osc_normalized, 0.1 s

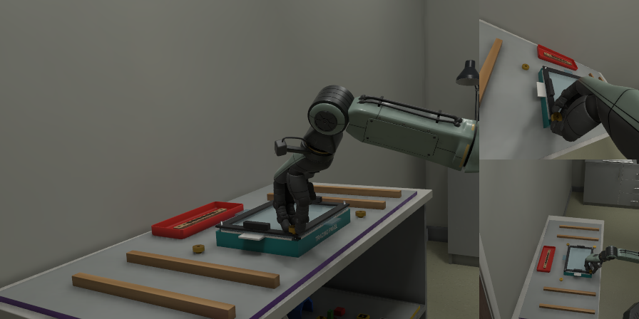R 587 -157 78, 0 1 -100, 56 -83 0, 15, tips 19 38 148, 31 72 150, 8 73 149, -13 51 67. Base. Camera 451 879 370, 22 -96 -15, -97 -22 -6

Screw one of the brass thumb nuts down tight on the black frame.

[0.000, -0.005, 0.000, -0.001, 0.003, -0.235, 0.99, 0.000, 0.000, 0.000, 0.000, 0.000, 0.000, 0.000, 0.000, 0.000, 0.000, 0.000, 0.000, 0.000, 0.000, 0.000]
